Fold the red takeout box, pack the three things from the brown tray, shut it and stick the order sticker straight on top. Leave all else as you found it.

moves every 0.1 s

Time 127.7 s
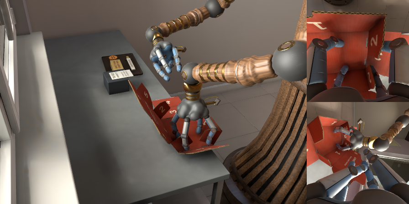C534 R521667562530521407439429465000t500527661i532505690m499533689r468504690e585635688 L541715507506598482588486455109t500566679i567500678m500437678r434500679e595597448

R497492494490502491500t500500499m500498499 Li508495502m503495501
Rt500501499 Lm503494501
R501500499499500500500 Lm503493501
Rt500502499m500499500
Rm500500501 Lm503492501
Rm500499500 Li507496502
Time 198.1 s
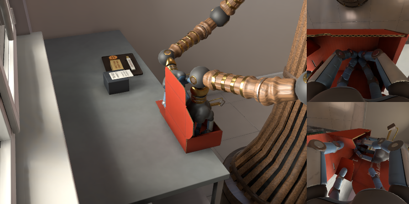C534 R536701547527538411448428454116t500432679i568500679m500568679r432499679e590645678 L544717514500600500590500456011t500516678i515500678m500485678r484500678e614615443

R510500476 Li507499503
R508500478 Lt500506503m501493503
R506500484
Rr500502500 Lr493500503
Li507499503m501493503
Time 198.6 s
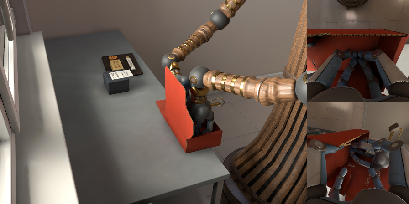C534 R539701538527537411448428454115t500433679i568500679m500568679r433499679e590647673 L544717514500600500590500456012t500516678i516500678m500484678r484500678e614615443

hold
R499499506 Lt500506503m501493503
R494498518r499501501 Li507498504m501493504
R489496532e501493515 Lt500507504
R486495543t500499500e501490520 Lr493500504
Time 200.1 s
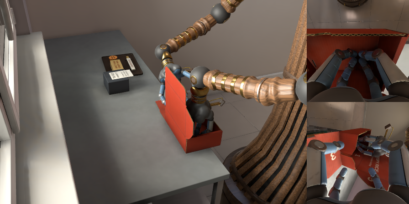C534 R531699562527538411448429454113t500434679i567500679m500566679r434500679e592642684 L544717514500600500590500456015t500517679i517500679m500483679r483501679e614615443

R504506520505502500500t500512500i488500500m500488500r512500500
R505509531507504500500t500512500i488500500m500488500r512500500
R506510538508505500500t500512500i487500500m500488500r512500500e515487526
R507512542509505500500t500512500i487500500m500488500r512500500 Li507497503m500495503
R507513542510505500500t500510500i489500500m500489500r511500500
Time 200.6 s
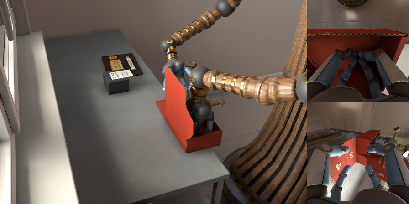C534 R534705582519550416443436449075t500454679i547500679m500548679r452500679e601637696 L544717514500600500590500456015t500517679i517500679m500483679r483501679e614615443

R507513542509505500500t500506498i490500497m500491497r509500497 Lt500506503r494497503
R507513542509505500500t500501500i498500500m500498500r501500500e516485523
R507513542509505501500t500502499i496500499m500496499r503500499e515484523 Li506497503
R506515541509505501500t500510497i486500495m500486496r514500496e516487519
R503523533506504500500t500499500i500499500m500501500r499500500e512496507
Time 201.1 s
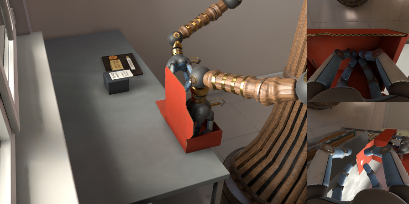C534 R537713604510563423439443445058t500461677i538500677m500538677r461500677e612629709 L544717514500600500590500456015t500518679i518500679m500483679r483499679e614615443

R501531524503502500500t500504499i493500498m500494498r506500498e505504497 Li505498503
R500530515t500495502i508500503m500507503r494500503 Lt500505503
R500524507t500497502
R503521497 Lm500496502r495499502
R507520488r498500501
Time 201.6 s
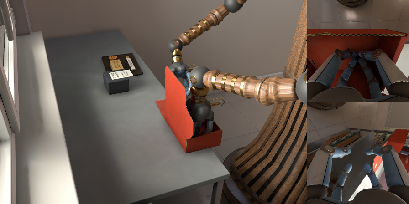C534 R538729610509564424438444445064t500458679i542500678m500542679r459500679e614634705 L544717514500600500590500456015t500517679i517499679m500483679r482499679e614615443

R511520477 Lt500505502i505499502
R512517472 Li504499502
R507500477 Lm499496502r496500502
R502481487501499501500e494492507
R499471493e492486513 Lt500504502
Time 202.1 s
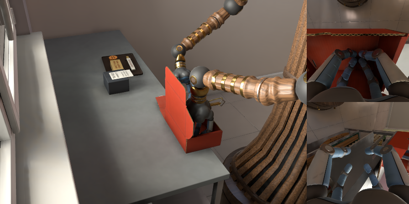C534 R541729600509565425438444444065t500458679i542500679m500542679r458500679e613636702 L544717514500600500590500456015t500518679i518500679m500483679r482499679e614615443

R498469494501499500500 Lr497500502
R497470493502498501500 Lm499496502
R497470492503497502500
R497470489504496501500 Lt500503502i503499502
R495472486505495501500 Lm499497502
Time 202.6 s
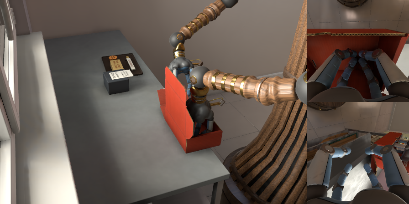C534 R539713596512570429442447438064t500458679i542500679m500541679r458500679e607628708 L544717514500600500590500456015t500517679i517500679m500483679r482499679e614615443

R490476484503495501500m500501500
R486480481500494500500 Lr498501502
R485482479498493499500m501502500 Lm499497501r498501501
R486483478498494499500e470497486
R489484477499496499500 Lt500503501
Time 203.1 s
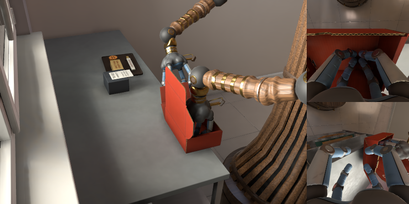C534 R532703587520570431449447432064t500458679i542500679m500542678r458500679e591625704 L544717514500600500590500456015t500517679i517500679m500483679r482499679e614615443

R491484476499498498500 Li502499501
R494486477499499498500m500502501 Lr499501501
R496488480499499499500 Lt500502501
R498492488 Li502500501
R500497495500500500500 Lm499498501
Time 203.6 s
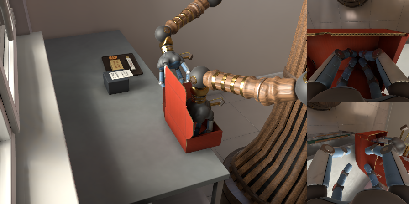C534 R529696576524568431449448431066t500458679i542500679m500543679r458500679e582624698 L544717514500600500590500456015t500518679i518500679m500483679r482500679e614615443

hold
Lt500501501
Rm501500500 L503509499500500499500i501500501
L501509498502500494500r500502500
L499508498505500488500
L499508498505500485500e482499516
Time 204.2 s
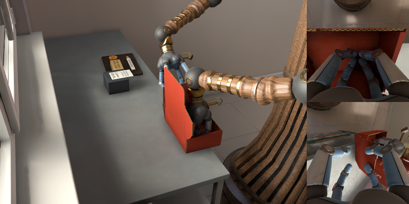C534 R529696576524568431449448431066t500458679i542500679m500543679r458500679e582624698 L543717514508600503590494456015t500518680i518500680m501484678r484501678e611615445

L500507499505500486500t500499500
L502507499503500491500t500499499i498500499m497497503r498500502
L504507499502500495500m497496503r497499503
Rm499500500 Lt500499499
Lm497495504r496498503
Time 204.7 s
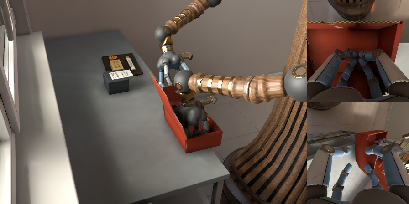C534 R529696576524568431449448431065t500458679i542500679m500542679r458500679e582624698 L543717514519598507589486456013t500517679i517500679m501485678r485502678e608614448

R501499498
R504497491501500500500 Lm497494503r495497503
R507495481e488497494 Lm497494503r494497503
R508494476502499501500e485496491
R509495475503499501500m501500500e486498489 L503508500500500498500m496494504r494497503
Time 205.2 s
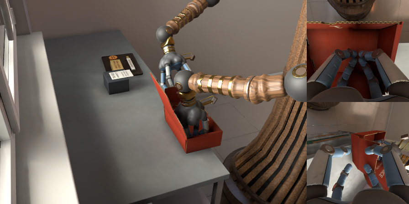C534 R530695571524569431449449431065t500458679i542500679m499542679r458500679e578623696 L543716514519598507588486456012t500517679i517500679m500485678r485501678e608614448

R508498474503500501500e486500487 L504508500499500501500m496493504r493496503
R507501475503500501500e486501486 L506508500498500505500
R507504476503500502500e486501485 L506509500497500507500r493495503
R506507478504500502500m500501500 L506509500497500507500m496492504r493495503
R506510482507500503500 L506509500497500508500r493495504
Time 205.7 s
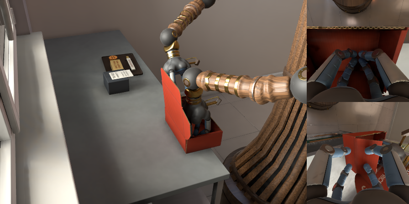C534 R534696557522574437451452427063t500458679i542500678m500540678r458500679e571623689 L544717514507600502590495456012t500517679i517500679m499485678r484501678e611614445

R505511486511500504500 L506509500498500507500m497491504r493495504
R504511489514500505500m500502501 L505508500499500504500m498491504r493497504
R503509491516500506500m499502501 Lm499491505
R502507493516501506500i500500501 Lt500501501m500492504r493499504
R501506495514501505500m499502501 Li502500501m501492504r493500504
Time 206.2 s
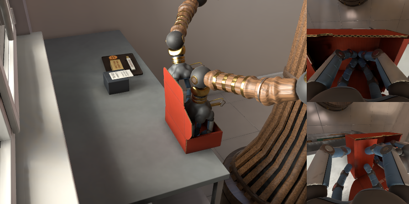C534 R536702552515589457454468417065t500458679i542500679m500542679r458500679e558617679 L544717514499600500590501456012t500516678i516500678m497484679r484498679e614614443

R501503497509500503500 Lt500502501r492500504
Rm500499500 Lm502491504r492501504
Rm500499500
Lm503491504
R501501500501500501500 Li502500501r492502503
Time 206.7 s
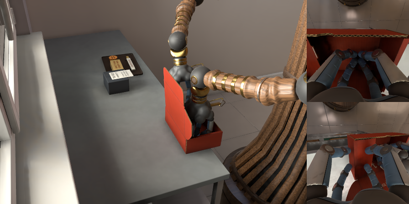C534 R536702551513593464455473415066t500458679i542500679m500543679r458500679e554616675 L544717514499600500590501456012t500516678i516500678m498484679r484498679e614614443

R502504498506500502500i500499500m500499499e489495487 Li503500501m504491504
R502506496511501504500e481491476 Lt500503502r491503504
R503507494513501505500 Lm505491504r492503504
R503507495513500505500i500499500 Lr492504504
R503511497513500505500 Lm505491504
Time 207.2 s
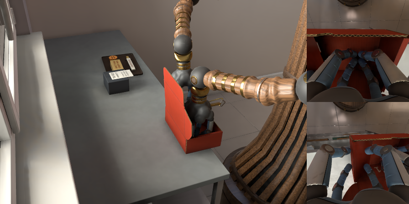C534 R536705550507598479455484412065t500458679i542500679m500542678r458500679e546612664 L544717514499600500590501456013t500516678i517500678m498483679r483498679e614614443

R503515498514500505500 Lt500504502m505491504
R503517498514500505500m500500501 Li502500502r492504504
R503516499512500505500t500503500m500501501r503500500
R503509501t500505500m500501500r505500500 Lm504492504r493504504
R502503503501499501500t500505500i500499500r505500500 Lt500504502
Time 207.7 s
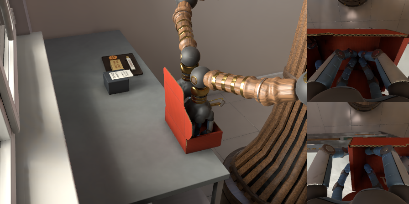C534 R537713550499600502456502410063t500460679i542501679m500543679r461500679e542612649 L544717514499600500590501456014t500516679i517500679m501482679r483500679e614614443

R502501504499498500500t500505500i500499500r505500500
R502501504498497500500t500505500r505500500 Lm502493503r493503503
R502500504497497499500t500505500r505500500
R502500505497497499500t500505500r506500500 L503509500i502499501m502494503
R502500506497496500500t500505500r500500499
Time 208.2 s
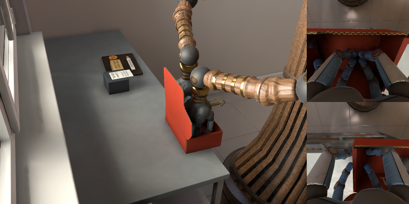C534 R537713552501600498459499409056t500468679i542504679m500544679r468500679e543612653 L544717514499600500590501456015t500517679i517501679m501482679r483500679e614614442

R502500505497496500500t500505500r498500500 Lm501494503
R502500505498497499500t500505500 Lr494503503
R503500505498497499500t500505500r499500500
R502500504498497500500t500505500 Lm500495503
R502500503498497500500t500506500 L502509499r494502503
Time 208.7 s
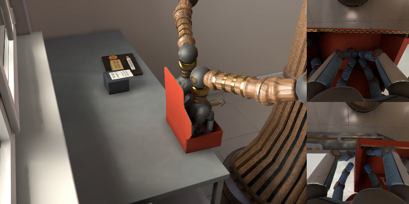C534 R538713554502600495462496408048t500476679i543506679m500544679r466500679e544612657 L544717514499600500590501456015t500517679i517501679m502482679r483500679e614614443

R502500503t500506500
Rt500506500 Li502498501m499495503
Rt500502499i497494499m500499500r501500500
Rt500509494i484494494m500486495r514500494 Li502497500
Rt500517489i472494488m500473489r526500487 Lm498495502
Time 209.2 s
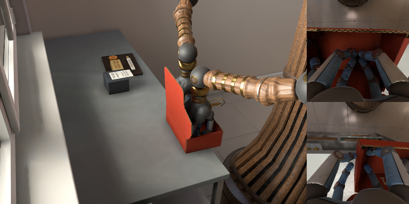C534 R538713554503600494463495407038t500483678i539506678m500540678r470500677e544612658 L544717514499600500590501456015t500517679i517500679m502483679r483501679e614614443

Rt500522485i467495483m500468484r531500482 Li501498500
Ri473495486m498478489r519500489 Lr495501502
Rt500513491i489493495m496493497r502503499 Li500501500m497496502
Rt500511493i501494502m496502502r503502498
Rt500513491i498493500m496499500r507501496 Lt500503501i499501500
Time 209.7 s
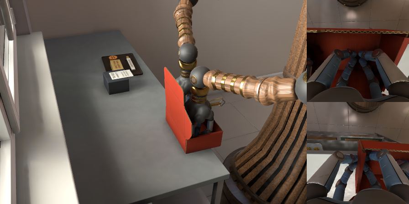C534 R538714555502600494464495407011t500490674i520505670m502520670r487499669e544612658 L544717514499600500590500456015t500517679i518498679m501482679r482501679e614614443

Rt500515490i494496498m497494497r509501494 Lr496500502
Rt500507495i497497498m499496498r504500497 Lm497496502
Rt500499500i500500499m501500499r499500500 Li500501501
Rt500498500i501500499 Lm498496503r496499503
Rt500498500i501500500m500502500r498500501 Lt500503502i501501501
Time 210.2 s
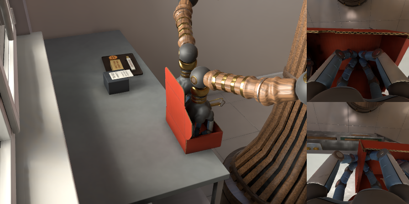C534 R538713554502600494464495407014t500488674i522505671m502522670r487498669e544612658 L544717514499600500590501456014t500517678i515500678m499483679r483502679e614614443

Rt500498500i502500500m499503501r497500501 Lr496498503
Rt500497500i503499501m499504501r496501501 Lr495498503
Rt500485502i513497504m499510504r486501505 Li502500501
Rt500482503i519495507m499512506r484501507 Lm499494503r494498503
Rt500486503i522494507m499510506r487501507 Li503500501r494498503
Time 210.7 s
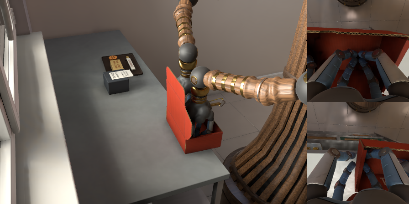C534 R538713554502600494464495407039t500474676i532503674m500532674r474499674e544612658 L544717514499600500590501456013t500517679i516500679m499484679r484501679e614614443

Rt500493502i520494506
Ri516495504m500502502r497500502
Rt500499501m500503502r497500502 Lm499493503r493498503
R502500496503500502500t500504501i495500500m500497501r502500501 Lr493498503
R503502491508501503500i492501498m500496500e490497469
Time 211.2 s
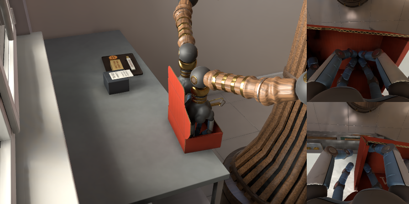C534 R538713554501600495463496407050t500468679i549499680m500538679r467500679e544612656 L545717514500600500590500456013t500517678i516501679m500484679r484500679e614614443

R503503491508501503500t500505500i491501499m500494500r505500500 L501509500500500500500t500504503i503499502
R502501497t500506500i493501499m500495500r505500500 Lm499493503r493498503
R501500502498500500500t500506500i494500500m500495500r500501500 Lm499492503
R500500505496499499500t500506500i494500500m500494500 L501509500r493499503
R500500505496499499500t500506500i495500500m500495500 Lr493499503
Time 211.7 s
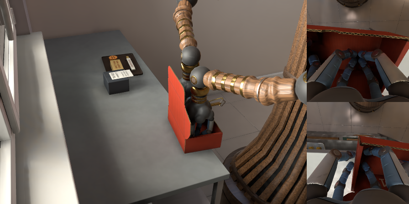C534 R538714553500600499463499407033t500477679i536500679m500529679r470500679e542611652 L545717514500600500590500456013t500516679i516500679m500483679r483499679e614614443

R499500504496499499500t500506500i494500500m500494500
R500500503496499499500t500506500i494500500m500494500 Lm499494503
R500499503497499499500t500506500i494500500m500494500 Lt500506502
Rt500506500i494500500m500494500
Rt500506500i494500500m500494500 Lm499495503r494500503
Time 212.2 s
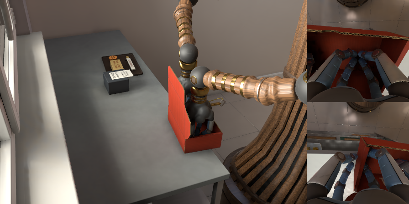C534 R538714554502600493464495407017t500486679i529500679m500522679r469500679e544612658 L545717514500600500590500456014t500516679i516500679m500483679r483500679e614614443

R500500500t500503499i498499499m500498499r501500500
Rt500510493i485499492m500485491r515500493 Li504498502
Rt500516489i477499487m500476485r524500488
Rt500517489i477498487m499477485r522500488 Lt500505503
R499499500t500518489i483495490m496478486r512500493 L501505500502501501500
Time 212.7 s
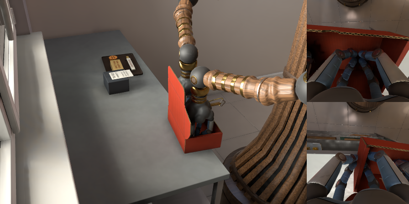C534 R538714554502600494464495407007t500489678i518505675m503516677r486498671e544612658 L544717514500600500590500456014t500517679i516501679m500483679r483500679e614614443

R497498500t500516489i488492493m495480487r504503498 L499489504511504503500
R494498500500498500500i488491494m494480488 L496475510519506506500e526500479
R491498500500496500500t500518488i487490492m494479486r505504497 L491476514523502508500t500499499i499500499m501502499r501500499e531507483
R488499501500496500500t500517489i489489494m494480488r504504498 L489487517524497508500t500492498i494501499m501509498r508500498e533519493
R486499501499495500500 L487495518524495508500t500491498i492501499m501510498r510500498
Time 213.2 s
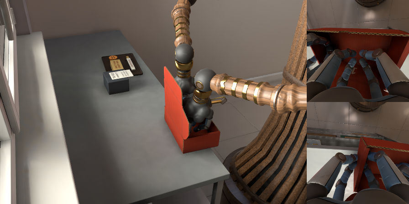C534 R533714554502600494468495405007t500489678i518505675m503515677r486498671e543610657 L540709521490594532587524457018t500518680i518499680m500481681r480500680e627618436

R486500501499495500500i489488494m493480487r504505498 L486499518524496508500t500492498i493501499m500509498
R489500500500497500500 L487501518524497508500t500494499i493500499m500508499r507500499
R493500500500498500500i489487494 L489502516522497508500t500495500i493500499m500507499r507500499
L494501509513498506500t500495500i493500499r507500499
Rt501518489i490486494m492480488r504506498 Lt500496497i493500496m500507496r507500496
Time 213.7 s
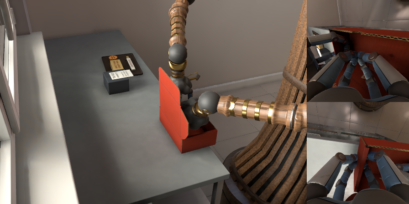C534 R528714554503600494474495404007t500489678i518504675m503515677r486498671e541609656 L533709530477574563584548475003t500511681i512500681m500489681r488500681e642633441

Lt500493497i490500495m500511495r510500495
Rt501518488i490485494m491480487r505507497 L501499501501500500500t500493497
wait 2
Lt500494496m500509495r509501495
Rt501519488i490485494m490481487r505508497 Li491500495
Lm499509495
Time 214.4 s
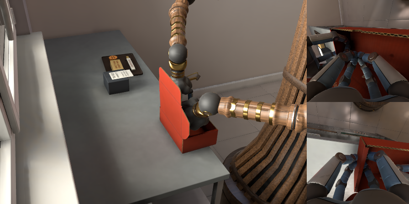C534 R528714554503600494474495404007t500489678i519504675m503515677r486498671e541609656 L533708530476573564584549476001t500510680i511500681m500490681r488500681e642633441

L501500501t500494497
hold
Rt501519488m489480487
L501499501
Lt500495496i492499495m499508495
Rt501519487m488480487r505509497 B502496501
Rt501519487m487480487 Lr508501495 B507485501
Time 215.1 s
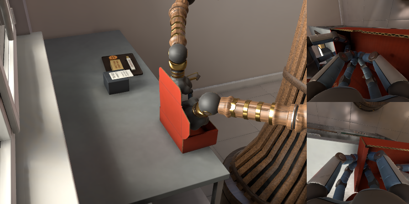C534 R528714554503600494474495404007t500489678i518504675m503515677r486498671e541609656 L533708531476573564584549476002t500511680i511500680m500490681r489500681e642633442

Rt501519487 Lt500495497 B513472500
Rt501518488 B518460499
Rt501518488r505510497 Li493500496r508501496 B521452499
Rt501519488m486480487 L500500503m498507496 B523448500
Rt501520487 B522450500
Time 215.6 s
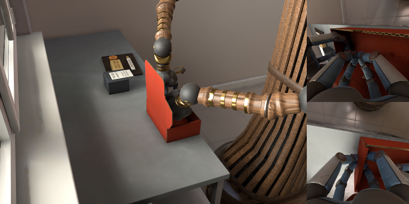C534 R510714573503600494474495404007t500489678i518504675m502516677r486498671e524609674 L516709549476573564584548476002t500511679i511500680m500490680r488501680e624633460

Rt502519487 Lr508501496 B519456500
R503498498t502519487m486480486 Lm499507496 B515467500
Rt502519487 B509480500
Rt502519487r505511496 Lt500495497r507502496 B503492500
Rt502519487
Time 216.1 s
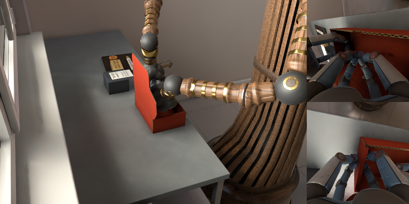C534 R498714585503600493474494404007t500489678i518504675m502516677r486499671e512609687 L504709562476573564584548476002t500511679i511500680m499490680r488501680e614633472

Rt502519487 Li494499496
Rt502519488r506511497 Lt500496497m499506496r507501496
Rt502519487m486479486
Rt502519487r505512497
Rt502519487 Li494499497
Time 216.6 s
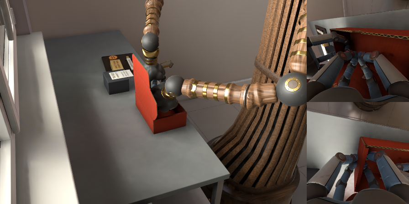C534 R499714585503600494474495404007t500489678i518504675m502516677r486499671e513609686 L505709561476573564584549476002t500512679i511500679m499490680r488501680e613633472

Rt502519487
Rt502519487
Rt502519487 Lt500499499i498499499m499501499r502501499
Rt502519487 L500500501
Rt502519487 L498503505503499501500
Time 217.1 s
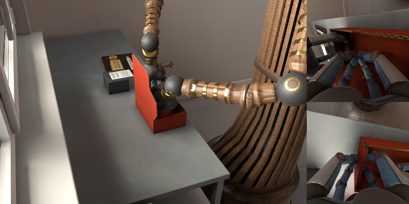C534 R499714585503600494474495404007t500489678i518504675m502516677r486499671e512609687 L504709561476573564584549476004t500512679i512500680m499489680r488501680e613633472

Rt501514492i493490497m491484491r504507498 L497506508505499502500i498499499r503500499
Rt500504498i498497499m497495498r501503500 L496508510507499503500
R501498500t500499500i501500500m500501500r499500500 L494509511507499503500t500501500i500500499m500501500r501500499
R501492500498502499500r498500500 L495508510506499503500t500501498i497500497m499503497r504501496
R500486500496505498500t500498499i502499499m499502499r498500500 L496507509506499502500t500500498m499504496
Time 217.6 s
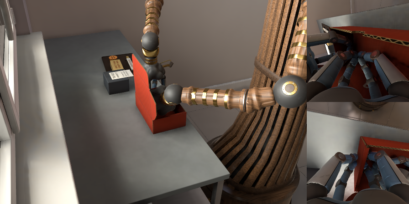C534 R499712585503600493473494404011t500487679i520505676m503518678r485498672e513609688 L501713567472564572582555483005t500514678i512500679m499489679r488501680e615640480

R499481500494507497500t500498499i502499499m499502499r497501500 L497504508506499502500r504500497
R500479500493508496500t500497499i504499499m499504499r496500500 L498503508506499503500i497499498
R500481499494507497500t500497499i503499500m499504500r498500500 L497503511507499503500
R500486499496505498500t500498500r501500500 L496503513508500504500
R500493500498502499500i499500501m499500501r503500500 L496503513506500503500e495508516
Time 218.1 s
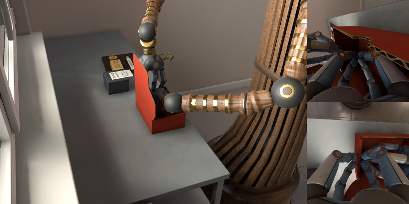C534 R498703584507598482460486409020t500483677i524504675m502522677r482499672e516609696 L499715572469552579579560492005t500514677i511500678m499489678r488502678e617647489

R501498500499500499500t500496501i499499502m499500501r500501503 L496502513504500502500i497498499e493504511
Ri498499501r500501502 L497501511502500501500
R501498500i497499500r501501501 L498501508
R500492500499500500500i497500500 L500503504
R499486501498500499500e498493505 L501505502
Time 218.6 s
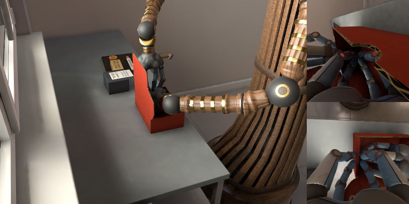C534 R498701584508598480460485410024t500479679i521503676m501522678r481497675e516609697 L497715577467549581578562494005t500513677i511500678m499488678r489501678e615648492

R498483502498500499500t500501500r504502499 L501505501t500494497i490499494m500511494r510501494
R497485502497500499500t500503500i502497502m499499501r493503504 Lt500486492i477500485m500524485r522501485
R497493503492500497500t500504500i500497502m499497501r490501505 Lt500479486i467500475m500534475r532501475
R497499505487500495500i498498502m499496501 Lt500480487i468500476r532501476
R496502507482500492500i496499500m499496500
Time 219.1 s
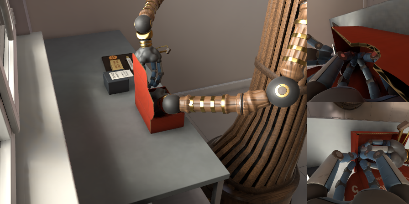C534 R497696585511595471459478411020t500482679i522501679m501521679r476500678e520609705 L496716577468549581579562494001t500510676i509499677m500489678r492499677e614648492

R496503507479500491500t500504498i494500497m500493496r507500497 Lm500534476
R496502506481500493500t500512493i483500489m500482489r520500490
R498501504486500495500t500499501i499500501m500500501r504500501e521517510 L502503501t500480488
R499501502493500497500i504500504r498500504 Li468501476r532501476
R500500500r497500504 Lt500480487
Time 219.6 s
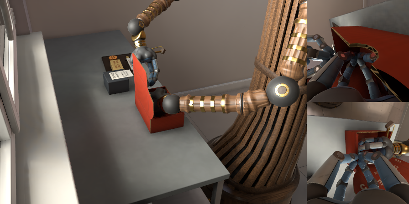C534 R495696587523579443455457422010t500485678i516500678m500515678r482500678e534620714 L496716577467549581578562494001t500509677i509499677m500489678r492499677e615648492

Rr501500501 Lm500535475
Rm500501500
hold
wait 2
R501499501
hold
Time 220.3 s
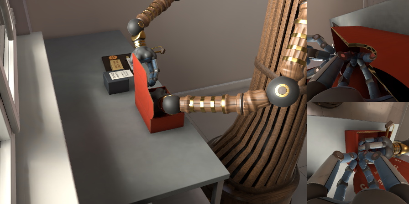C534 R495696587523579443455457422015t500483679i517500679m500517679r482500679e534620714 L496716577467549581578562494000t500509677i509499678m500489679r492499678e615648492

hold
R501500500
R501503500499502500500
R502505500499503500500
R503506500500503500500 L502501502501503500500
R503505500501503500500 L501499503501505500500
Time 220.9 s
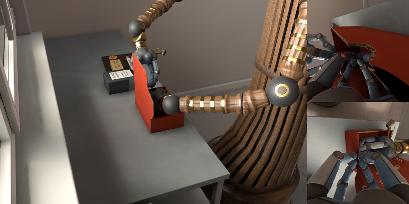C534 R496698587521579442452456424015t500483679i517500679m500517679r483500679e536621714 L497716577469549581578562493000t500509677i509499678m500489679r492499678e614648492

R502503499 L500499503
L500498503
R502499498 L501498503
R503499497 L501497504r533500475
L500497504500501500500
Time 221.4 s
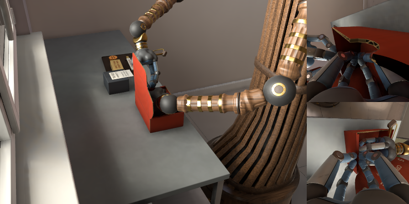C534 R496699587520579442451457424015t500483679i517500679m500517679r482498679e536622714 L496715579471549582578562491000t500510677i509500677m499491678r491501678e612648493

R503500497r500502500 L500497504t500479486
Rr501503500 L500498505
Rr501504500 L500498505t500484490i475500483m501526482r526500482
Lt500490494i483501490m502517489r518500489
R503501496r502505500 L501498504t500496497i492501495m502508495r509500494
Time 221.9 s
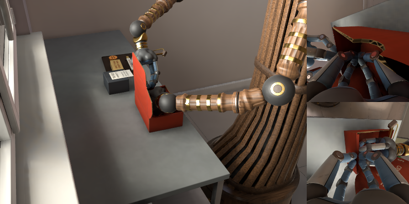C534 R495699587520579442451457424015t500483679i517500679m500517679r481497679e536622715 L496715579471549582578562490001t500512678i509501678m499491678r490501679e611647493

R503503497 L501498504501500500500t500500499i498501499m502502499r503501498
R503506498r502506499 Lm503502499
R503507499 Lr504500498
R502506499r501506500 Li498499498m503501498
R502506499r502507500 L502499499r504500497
